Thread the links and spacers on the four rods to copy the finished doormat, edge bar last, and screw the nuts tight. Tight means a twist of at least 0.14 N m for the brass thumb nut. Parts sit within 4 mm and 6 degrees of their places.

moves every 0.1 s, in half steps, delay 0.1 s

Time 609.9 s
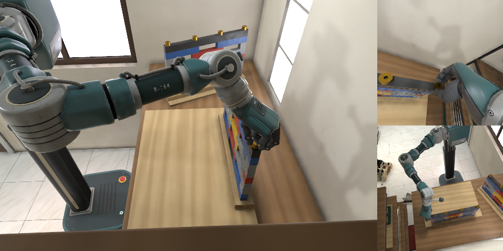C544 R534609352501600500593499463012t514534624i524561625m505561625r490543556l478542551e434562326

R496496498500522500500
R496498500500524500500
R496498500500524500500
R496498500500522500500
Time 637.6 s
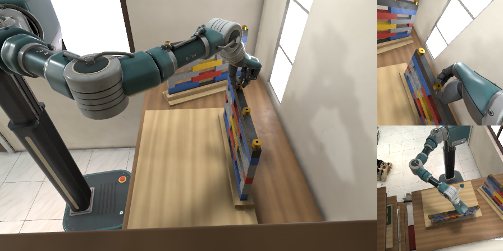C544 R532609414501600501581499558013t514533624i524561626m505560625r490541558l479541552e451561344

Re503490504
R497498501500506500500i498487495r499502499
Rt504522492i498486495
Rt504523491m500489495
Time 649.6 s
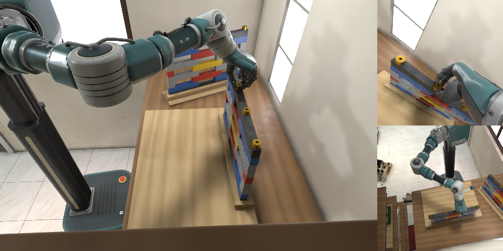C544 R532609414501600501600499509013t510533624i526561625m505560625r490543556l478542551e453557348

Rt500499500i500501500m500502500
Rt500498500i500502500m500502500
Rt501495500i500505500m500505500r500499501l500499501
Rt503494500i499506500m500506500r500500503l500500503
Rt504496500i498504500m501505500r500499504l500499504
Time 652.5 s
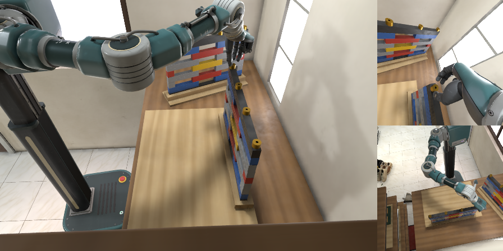C544 R531605446500600501559499581027t514526625i524568625m506568625r490540566l479539560e461562366

R496510498498498499500
R496514498
R498514499
R497512501
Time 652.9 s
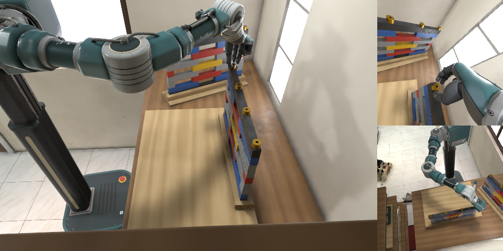C544 R531608445500600500558500581027t514526625i524567625m506568625r490540566l479539560e461563366

R497508501
R496504503
hold
hold
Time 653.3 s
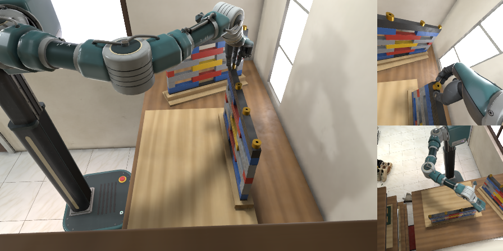C544 R531609445501600500558499581027t514526625i524567625m506568625r490540566l479539560e461564366

Rt501506500i500495500m500496500
hold
Rt500506500i500495500m500495500
Rt500505500i500495500m500495500
Rt500500499i499500500m500495500
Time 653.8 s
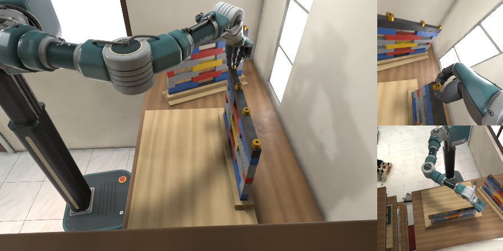C544 R531609445500600500558499581017t515531625i524563626m506563625r490540566l479539560e461564366

Rt500500499m500495500
Rt501509498i499495499m500498499
Rt502521494i499489497m500494497r500500498l500500498
Rt502526491i499487496m500492495r500500497l501500497
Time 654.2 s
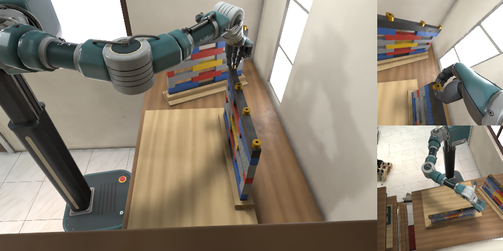C544 R531609445500600500558499581014t515532625i524562626m506560625r490540565l479539559e461564366

Rm500491495r500500497
Ri497487495r500500497l501501497
Rt502525490i497486495m499490495r500500497
R496498503500504500500t502528489i497485495m499488495r500500497l500500498e500492500
R496498503500514500500t503531487i497483494m499487494r500500497l500500498
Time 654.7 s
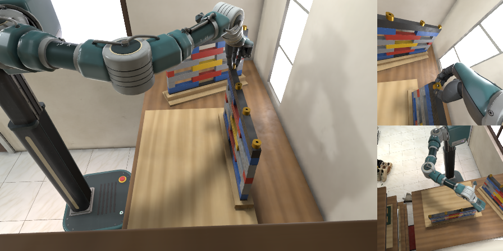C544 R531609445500600500558499581013t515533624i524562626m506560625r490540561l479540555e461563365

R496498503500522500500l500500498
R496498503500524500500t504531486r500501497l500501498
R497498501500524500500m499486493l500501498
R497498501500524500500
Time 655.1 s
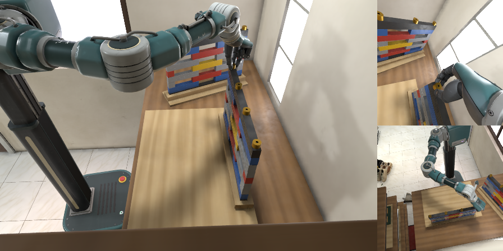C544 R531609445500600501570500572012t513533624i524561626m506560625r490541558l478540553e461561365

R497498501500524500500t506524491i497488495m499489495r500501499l500501499
R497498501498524499500t507522492i497488496m500490495l500501499
R497498501498520499500r499502499l500501499
Rt509525490i497487495m500488494
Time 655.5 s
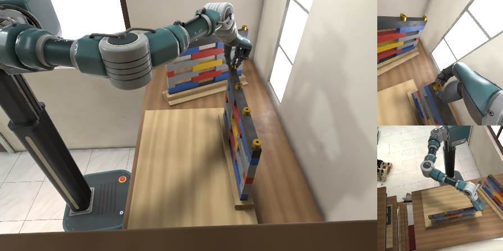C544 R531609445500600500581500559012t511534624i524561626m506561625r490542556l478541551e461559365

Rt510528488i497485494m499486493
Rt510530487i497484494m499485493
Rt511530487
R497498501500506500500i496484494
R497498501500512500500
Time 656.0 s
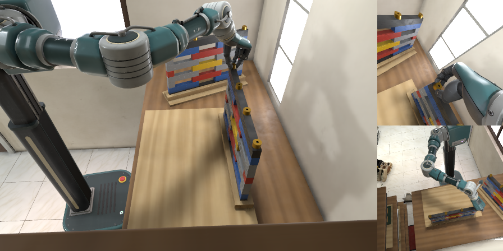C544 R531609445500600500582500557011t511534624i525560625m506561625r489543556l478542551e461559365

R497498501500518500500
R497498501500520500500
R497498501500518500500t513530487i496483493
hold
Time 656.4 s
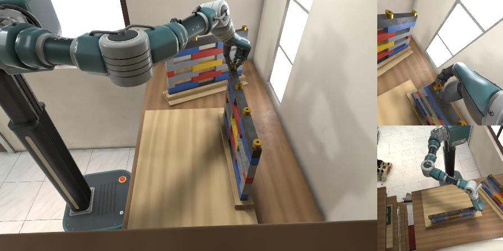C544 R531609446500600501588499547011t510534624i525560626m506561625r489543556l478542551e461558365

hold
Rt515531486
hold
hold
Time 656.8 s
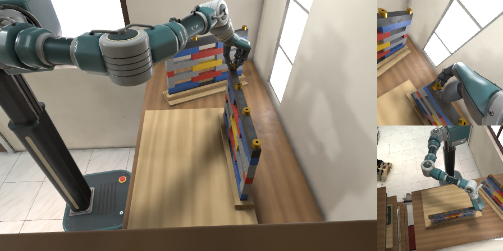C544 R531609445500600501589499545011t512534624i524561626m506558624r489543556l478542551e461558365

hold
R493496508i496481492m500491495
hold
hold
hold
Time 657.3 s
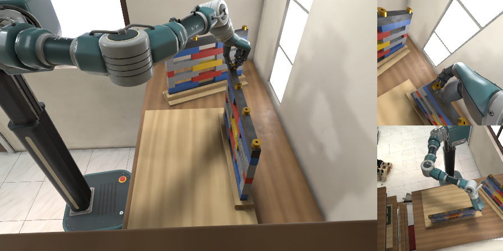C544 R531609445500600501590500544010t513534624i523562626m506556623r489543556l478542551e461558365

Rt507516495i499489497m500496498
R495496509500502500500t500501500i501500500m500499500
R496496507500510500500t500499500i500501500m500501500
R496498507500518500500t500499500i499502500m500502500e501490507
R494498506501514498500t501499500i499502500m500502500
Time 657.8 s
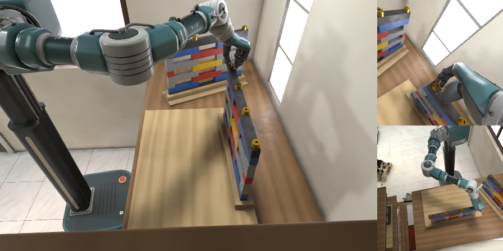C544 R531609445500600501592500538014t512531625i524564626m506557624r489543556l478542551e461557366

Rt502499500i499503500m500503500
R494498506t503495499i500504499m500508500r500499504l500499503
Rt503502500i501495500m500504502r501497510l501497509
Rt502501500i501494500m500503502
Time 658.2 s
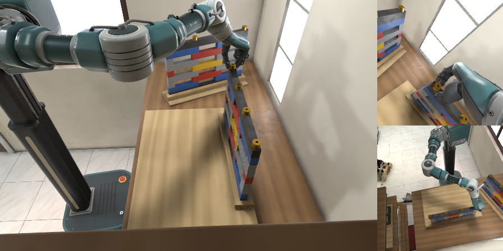C544 R531609446501600501593499536022t514528624i523566626m506564624r490541560l478540555e461557367

Rt501500500i500494500m500502501r500499506
Ri500493499
Rt500505499i499496499m500497499
Rt501513497i499493498m500493498r500501498l500501498
